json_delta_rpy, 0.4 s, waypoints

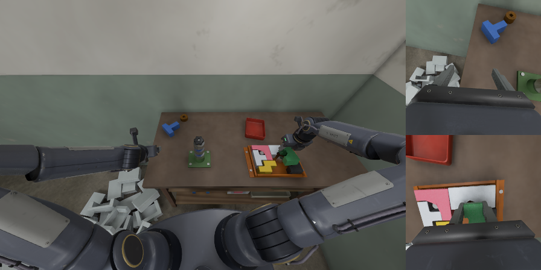R 389 -506 79, 19 -2 -98, -15 -99 -1, 41. L 472 178 117, 64 -3 -77, -5 -100 0, 90. Camera 48 -14 700, 62 -10 -77, -17 -99 0

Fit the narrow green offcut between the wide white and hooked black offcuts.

{"right": {"position": {"x": 0.5, "y": 1.2, "z": 0.5}, "rotation": {"roll": -0.1, "pitch": 0.0, "yaw": -0.1}, "grip": 0.35}, "left": {"position": {"x": -0.1, "y": -0.2, "z": 0.1}}}
